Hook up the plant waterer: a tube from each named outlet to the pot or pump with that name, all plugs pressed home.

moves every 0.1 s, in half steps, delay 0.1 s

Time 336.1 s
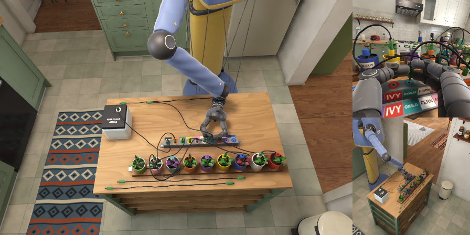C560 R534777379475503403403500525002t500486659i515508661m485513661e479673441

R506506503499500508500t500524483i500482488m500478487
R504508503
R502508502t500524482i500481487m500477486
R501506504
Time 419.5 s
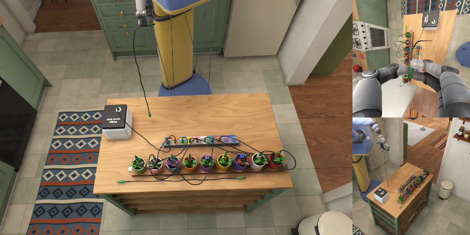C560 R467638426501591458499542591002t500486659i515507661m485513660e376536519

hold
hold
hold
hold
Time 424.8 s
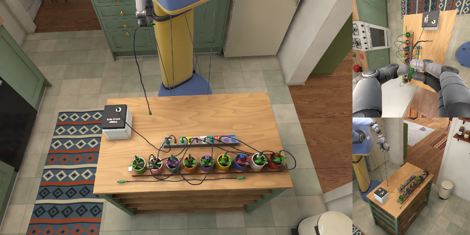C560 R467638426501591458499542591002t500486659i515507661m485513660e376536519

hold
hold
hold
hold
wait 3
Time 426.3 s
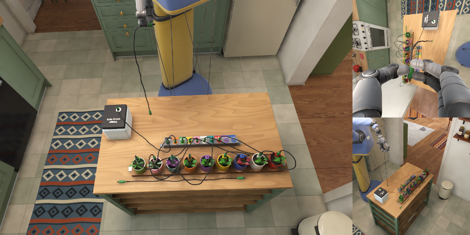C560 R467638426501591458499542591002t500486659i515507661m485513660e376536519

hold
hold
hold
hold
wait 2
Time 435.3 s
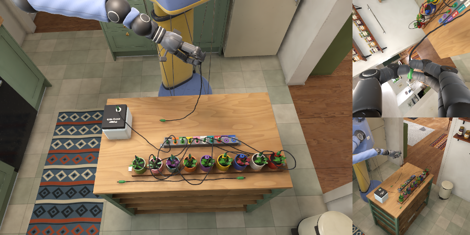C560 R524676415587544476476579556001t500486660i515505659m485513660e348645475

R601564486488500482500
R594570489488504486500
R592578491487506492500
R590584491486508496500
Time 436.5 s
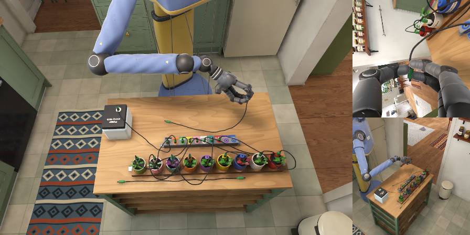C560 R577736404571545446461589523000t500486660i515505659m485513660e403716456

R514590472466518566500
R496582469468518570500t500522484m500478488
R480566467470518568500
R468558467473520565500
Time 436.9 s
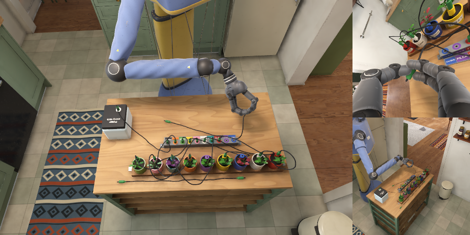C560 R577755397538556427424564510000t500489658i515499657m485513660e422717447

R460550468473522561500
R456542470476524555500
R452536469476524553500
R446540468470524554500e585482474
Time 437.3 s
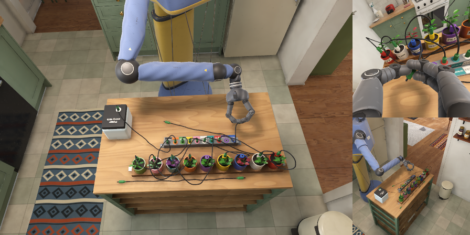C560 R567765390503550413406531514000t500490658i515499657m485513660e440705435

R437544463462526557500
R445544464457522548500
R458544470456516536500
R473534474462510523500
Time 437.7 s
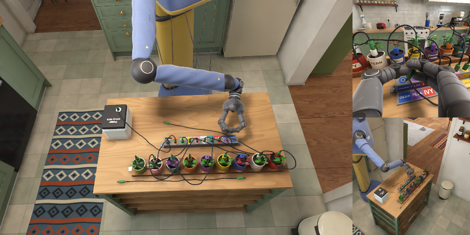C560 R556774382478517404403503522000t500490658i515499657m485513660e461698430

R484524482474506512500
R489510490485502504500
hold
R498496502500502500500t500518487i500490494m500480490
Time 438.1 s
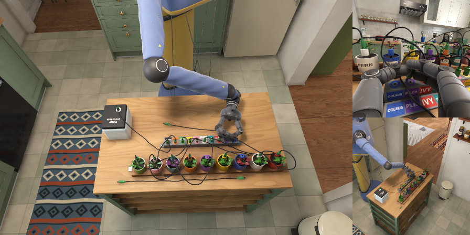C560 R554777379476503403403501524000t500490658i515499657m485514660e469697430

Rt500515490i500493496m500483492
Rt500517488i500491494m500481490
Rt500518487
Rt500520485i500489492m500479488
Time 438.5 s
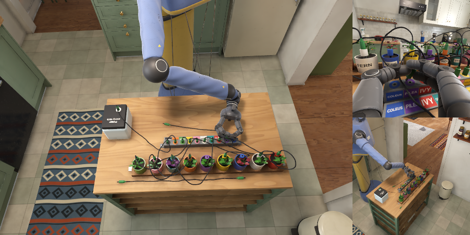C560 R554777379475503403403500525000t500490659i515498657m485514661e469697430

Rt500522483i500487491m500477487
hold
hold
hold
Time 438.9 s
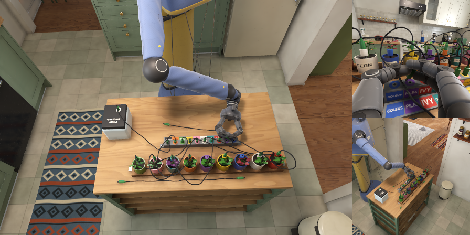C560 R554777379475503403403500525000t500490658i515498657m485514661e469697430

hold
hold
hold
hold
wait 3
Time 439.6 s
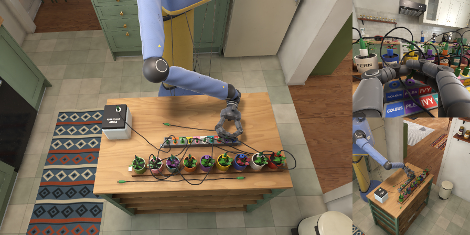C560 R554777379475503403403500525000t500490658i515497657m485514661e469697430

hold
hold
hold
hold
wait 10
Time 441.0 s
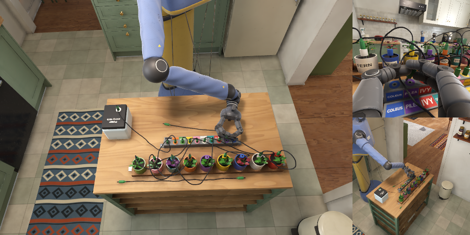C560 R554777379475503403403500525000t500490658i515497657m485514661e469697430

hold
hold
hold
hold
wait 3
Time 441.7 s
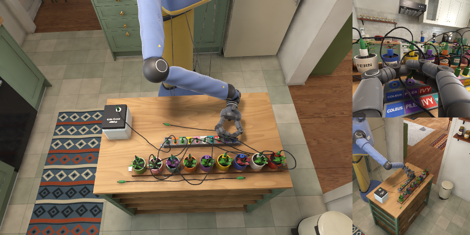C560 R554777379475503403403500525000t500490658i515497657m485514661e469697430

hold
hold
hold
hold
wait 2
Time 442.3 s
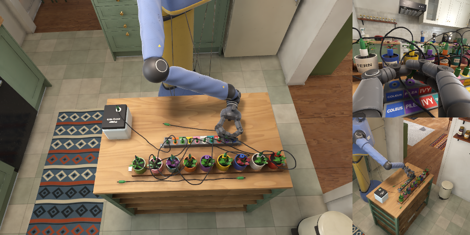C560 R554777379475503403403500525000t500490658i515497657m485514661e469697430

hold
hold
hold
hold
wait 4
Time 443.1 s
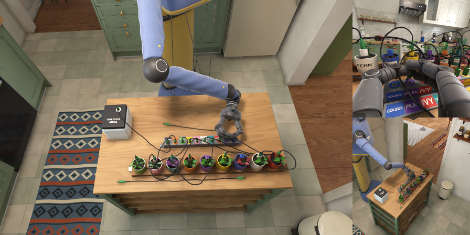C560 R554777379475503403403500525000t500490658i515497657m485514661e469697430

hold
hold
hold
hold
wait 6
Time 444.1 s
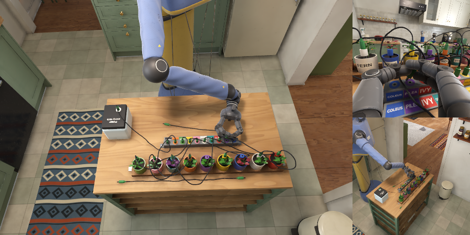C560 R554777379475503403403500525000t500490658i515497657m485514661e469697430

hold
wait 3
Rt500521484m500476485
hold
hold
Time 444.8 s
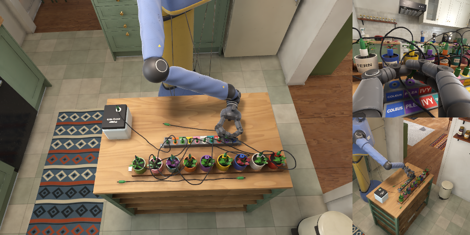C560 R554777379475503403403500525000t500490658i515496657m485514661e469697430

hold
hold
hold
hold
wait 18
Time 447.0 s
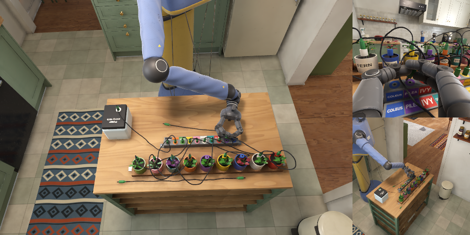C560 R554777379475503403403500525000t500490658i515496657m485514661e469697430

hold
hold
hold
hold
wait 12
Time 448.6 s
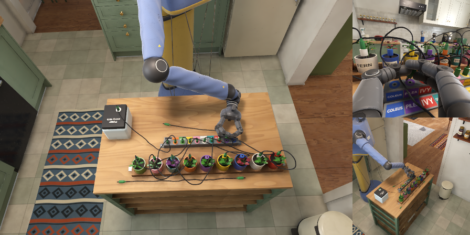C560 R554777379475503403403500525000t500490658i515496657m485514661e469697430

hold
hold
hold
hold
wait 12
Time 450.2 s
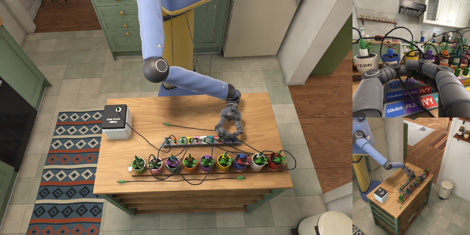C560 R554777379475503403403500525000t500490658i515496657m485514661e469697430

hold
hold
hold
hold
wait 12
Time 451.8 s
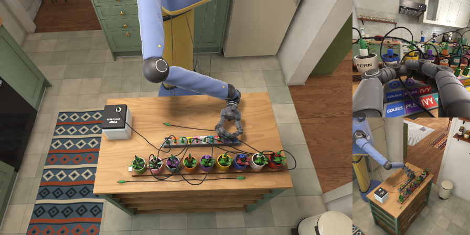C560 R554777379475503403403500525000t500490658i515496657m485514661e469697430

hold
hold
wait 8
R500486516507490497500
R497476532515482494500
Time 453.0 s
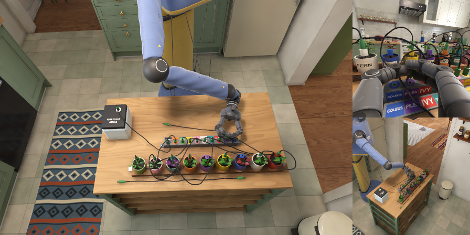C560 R554776381480507402402501520000t500490658i515496657m485514661e467696429

R496468546517480492500
R498466558516478490500
R503464565518476484500
R509462566527472478500e447426478
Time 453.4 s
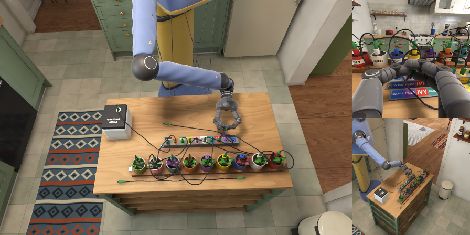C560 R554770394500522402400509503000t500490658i515496657m485514661e456686425

R520466561540470471500e432414480
R527476552553468467500e419408485
R531488539558468474500e408424493
R533494527559466480500e398452510
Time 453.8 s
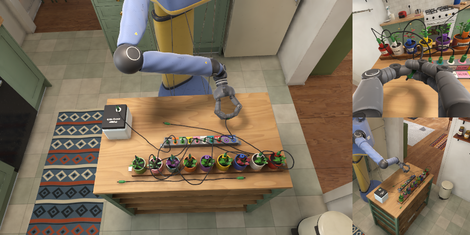C560 R560767403525550417405529489000t500490658i515496657m485514661e440669422

R533500521561474482500e413480514
R532502517563486483500
R526506514564504487500
R520510513564520493500e519492495
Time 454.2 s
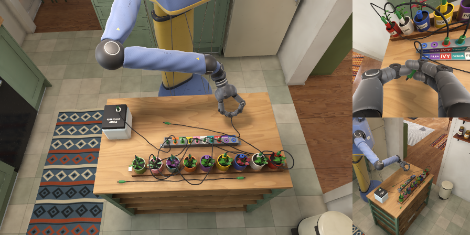C560 R567769408540579453411546502000t500490658i515496657m485514661e429667424

R517514510563532501500e546488486
R513518510560542506500e569492485
R511524510557550514500
R509534509552556521500
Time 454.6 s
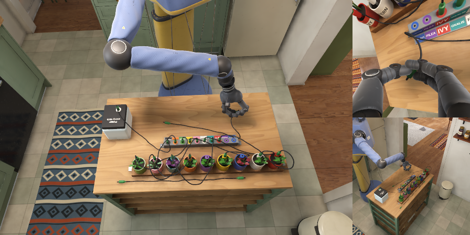C560 R569774410527594477416534542000t500490658i515496657m485514661e442665421

R507548507542552528500
R507562505534544531500e617524498
R505566505523530525500e601520502
R503560505512516518500m500477487e568522506
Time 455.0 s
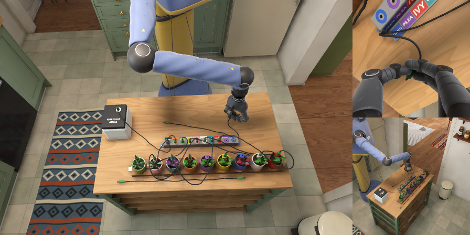C560 R569788412504600498431504572000t500490658i515496657m485514660e464670421

R500548502e540522506
R500534502t500520484i500491492m500478488
R499518504t500517487i500493494m500480490
R499506504t500514490i500496496m500483492
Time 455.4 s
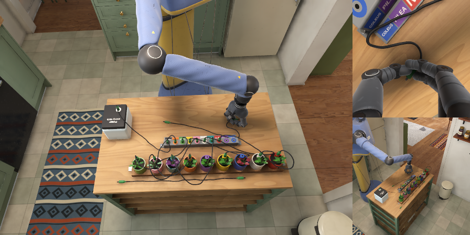C560 R569796412500600500433500574000t500490658i515496657m485514661e469673422

Rt500511493i500498498m500486494
Rt500510493i500499498m500487494
hold
hold
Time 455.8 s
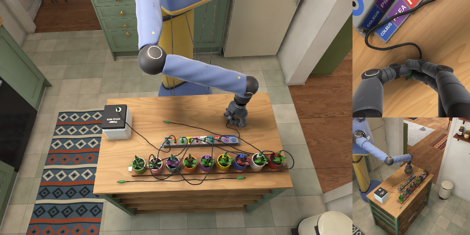C560 R569796412500600499433501574000t500490659i515496657m485514661e469673422

hold
R498498502
R496498501
hold
hold
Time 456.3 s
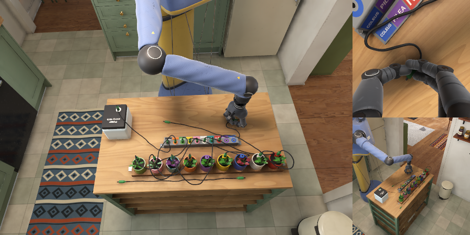C560 R569796411500600499433501574000t500490659i515496657m485514661e468673422

hold
hold
R502494502
R511486508500498500500
R522478513500496500500
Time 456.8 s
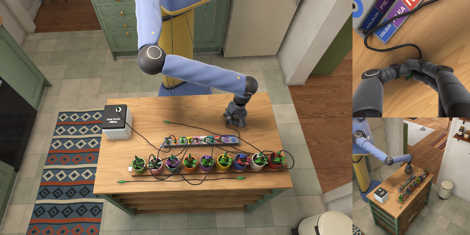C560 R569796411500600499433501574000t500490659i515496657m485514661e469673421

R538472519500494502500
R551472523500492502500e555476500
R561476527500490500500e565464499
R567480530500488500500e566474503
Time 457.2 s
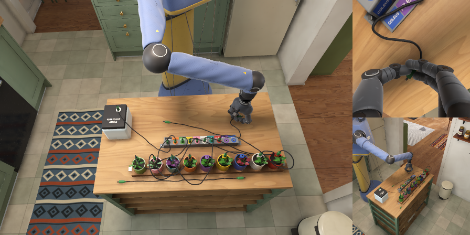C560 R578791415500600499429500570000t500490659i515496657m485514661e479667421

R568490532500488500500e567494510
R568496532500488500500e567504513
R563504529500488500500e565508515
R555512528500490500500e556514516
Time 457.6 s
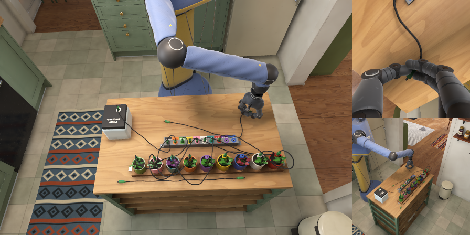C560 R593789422500600500423500563000t500490659i515496657m485514661e494667424

R545520523500492500500e548518517
R534522517498494500500e538520516
R523520511e525518512
R513516508500498498500e515512506
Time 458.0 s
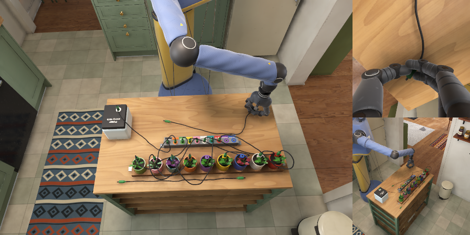C560 R602794426499600499419500559000t500490659i515496657m485514661e502670427

R505506505
hold
hold
R500498502
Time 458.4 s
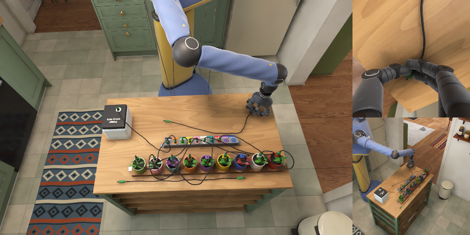C560 R603796426500600500419500559000t500490659i515496657m485514661e503670427

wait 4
Rt500510493i500499498m500487494
Rt500503496i500506500m500493496
Rt500493499i500517502m500503498
Rt500486501i500520502m500509499
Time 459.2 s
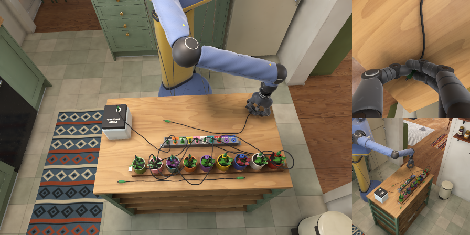C560 R603796426500600500419500559000t500488658i515500657m485515660e503670427

Rt500485502i500518503m500510500
Rt500490500i500516502
Ri500510501m500503500
Rt500500499
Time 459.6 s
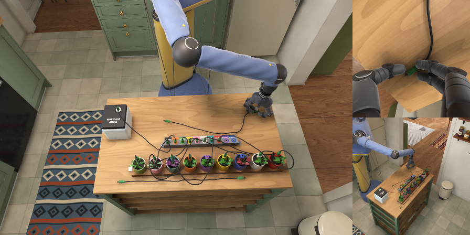C560 R603796426500600500419500559026t500474658i515521660m485524660e503670427

hold
hold
hold
hold
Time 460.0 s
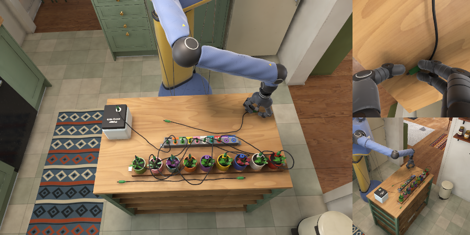C560 R603796426500600500419500559026t500475658i515524660m485524660e503670427

R499496504
R499490504
R502484502
R502478502500504500500
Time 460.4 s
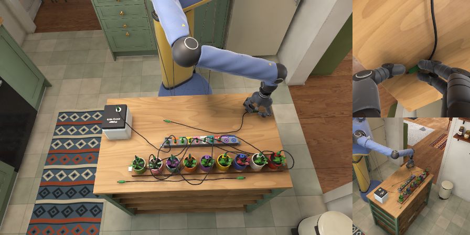C560 R603795426500600500419500559026t500475658i515524660m485524660e502670427

R500476502500512500500
R497476504500522502500
R497480506500530502500
R497488506498532500500
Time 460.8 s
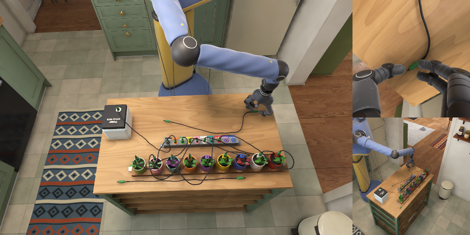C560 R603790426500600500429500571026t500475658i515524660m485524660e501669426

R495494505498532500500e500492498
R497496506500532500500e508484499
R499496504500528500500
R499500504500516500500
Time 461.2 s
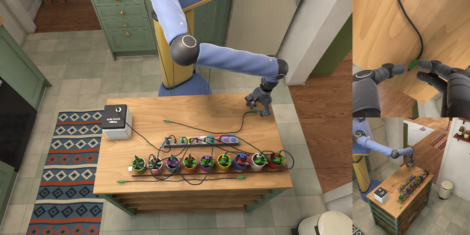C560 R602790427500600499448501585026t500475658i515524660m485524660e501667426

hold
hold
R497500504500512500500t500501500
R497504508500526500500t500504499i500498499m500498499
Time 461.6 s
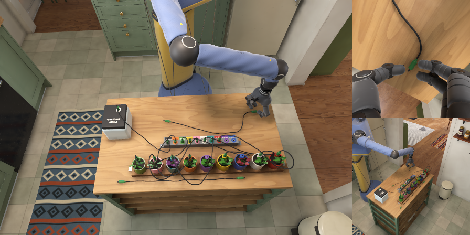C560 R602790427500600499453501588026t500475658i515524660m485524660e500668426

R495506507500532500500t500501500i500498500m500498500
R495506505500532500500t500503499m500498499
R497506506500532502500t500505498i500496499m500496499
R497506508500532502500t500499501i500500501m500500501e506508503
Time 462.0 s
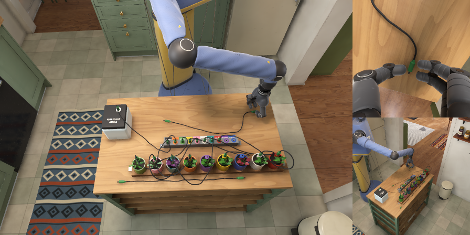C560 R600792428499600500476500597020t500479657i515522659m485521659e499672426

R497506508500532500500e506492499
R495506505500530500500e504488499
R497512506500518500500
R499518504
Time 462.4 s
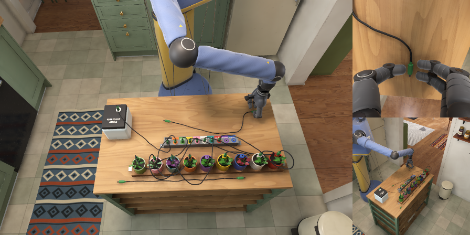C560 R600795428499600500496500600022t500477659i515522660m485522660e500670426

R500516502
R500508502
hold
R501498504
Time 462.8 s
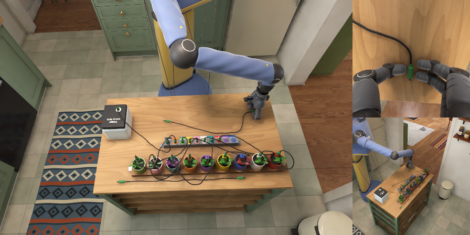C560 R600797428499600500496500600023t500477659i515522660m485522660e500672426

Rt500504500i500495500m500496500
Rt500505500m500495500
Ri500495500m500495500
Rt500504500i500495500m500495500
Rt500503500i500495500m500495500
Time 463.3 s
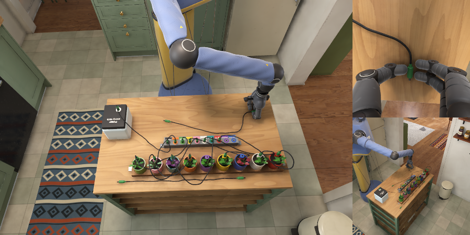C560 R600797428499600500496500600013t500481659i515517660m485517660e500672426

Rt500503500i500495500m500495500
Rt500499500i500495500m500498500
Ri500495500m500500499
Ri500494499
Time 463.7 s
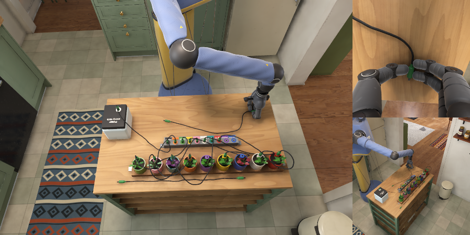C560 R600797428499600500496500600008t500482659i515512661m485514661e500672426

Ri500494499
Ri500498499
Rt500510495i500494496m500493497
Rt500519489i500488492m500486493
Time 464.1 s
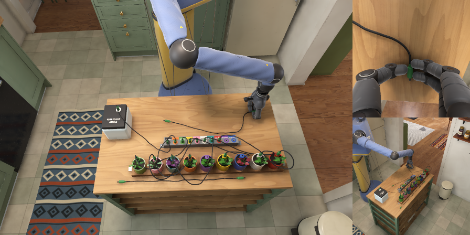C560 R600797428499600500496500600007t500481659i515508660m485514660e500672426

Rt500524484i500482488m500481489
hold
R500500502t500522485i500481488m500482489
R500502502m500481489
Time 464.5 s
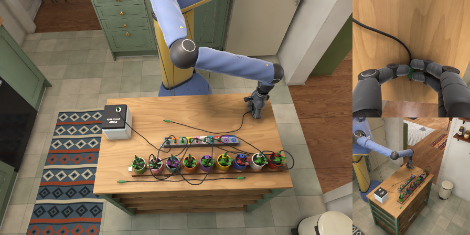C560 R600797428499600500496500600002t500485658i515508659m485512659e500672426

Rt500522485
hold
hold
R499478504497498492500
R497454504494494483500
